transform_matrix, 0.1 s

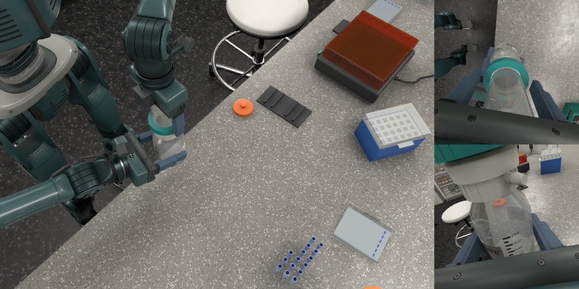R 448 -1 997, 40 88 -24, 91 -42 -1, 68. L 447 -7 1114, 1 0 -100, 96 -29 1, 78. Base. Camera 746 -326 1743, -24 44 -87, 86 51 2
right matrix: 0.112 0.910 0.400 0.448 0.215 -0.415 0.884 -0.001 0.970 -0.013 -0.242 0.997; gripper: 0.068
left matrix: 0.292 0.956 0.013 0.447 0.956 -0.292 0.003 -0.007 0.007 0.012 -1.000 1.114; gripper: 0.078
base: 0.000 0.000 0.000

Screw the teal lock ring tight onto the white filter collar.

right matrix: 0.111 0.909 0.401 0.448 0.214 -0.416 0.884 -0.001 0.970 -0.013 -0.241 0.998; gripper: 0.059
left matrix: 0.123 0.992 0.011 0.447 0.992 -0.123 -0.003 -0.006 -0.002 0.012 -1.000 1.115
